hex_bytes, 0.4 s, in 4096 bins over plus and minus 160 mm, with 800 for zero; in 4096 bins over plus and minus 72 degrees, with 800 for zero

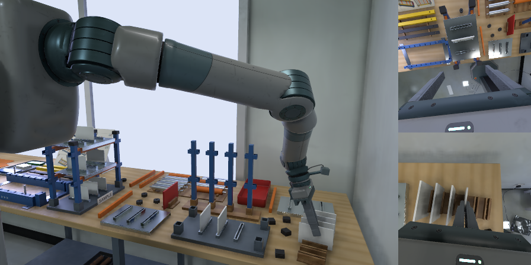R 393 481 837, 30 94 -17, -50 0 -87, 4. L -594 31 1160, 0 100 0, 94 0 -35, 128. Base. Camera 1342, 0 17 99, 100 0 0

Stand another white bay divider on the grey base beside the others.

86F8026BB8038007F1FEF806800802800800800000800800800
